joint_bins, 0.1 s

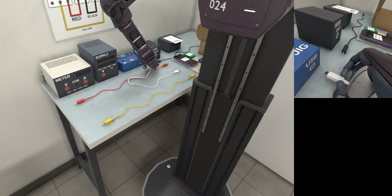R joints -3 63 -118 79 35 -33 -88, -191 -477 798, -7 -48 -87, -99 14 0, 3, tips 15 27 91, 16 48 92, 5 37 54, -8 34 49, -18 34 44. Torso joints 827. Base. Camera 528 128 1322, -60 -50 -62, -65 76 2

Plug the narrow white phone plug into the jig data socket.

137 124 118 121 156 128 101 0 128 128 128 128 128 128 128 128 128 128 128 128 128 128 128 128 128 128 128
